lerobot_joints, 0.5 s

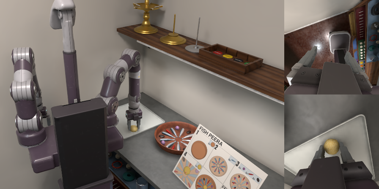R joints 57 30 33 114 2 3 128, 217 -425 25, 0 1 -100, 13 99 1, 50. L joints -14 0 37 125 1 18 -1, 293 128 136, -1 0 -100, -26 -97 0, 94. Torso joints 738. Base. Camera -1173 246 1118, 78 -40 -48, -45 -89 3
{"right_j1.pos": 56.5, "right_j2.pos": 30.3, "right_j3.pos": 33.4, "right_j4.pos": 114.0, "right_j5.pos": 2.4, "right_j6.pos": 2.6, "right_j7.pos": 128.3, "right_grip.pos": 54, "left_j1.pos": -14.3, "left_j2.pos": 0.2, "left_j3.pos": 36.9, "left_j4.pos": 124.8, "left_j5.pos": 0.6, "left_j6.pos": 18.5, "left_j7.pos": -1.4, "left_grip.pos": 100, "t1.pos": 738.5, "forward.pos": 0.0, "left.pos": 0.0, "turn_left.pos": 0.0}

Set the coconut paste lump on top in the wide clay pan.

{"right_j1.pos": 58.4, "right_j2.pos": 25.7, "right_j3.pos": 31.1, "right_j4.pos": 116.8, "right_j5.pos": 1.0, "right_j6.pos": 6.6, "right_j7.pos": 128.0, "right_grip.pos": 53, "left_j1.pos": -14.3, "left_j2.pos": 0.1, "left_j3.pos": 36.9, "left_j4.pos": 124.8, "left_j5.pos": 0.5, "left_j6.pos": 18.4, "left_j7.pos": -1.4, "left_grip.pos": 100, "t1.pos": 738.6, "forward.pos": 0.0, "left.pos": -0.1, "turn_left.pos": 0.0}
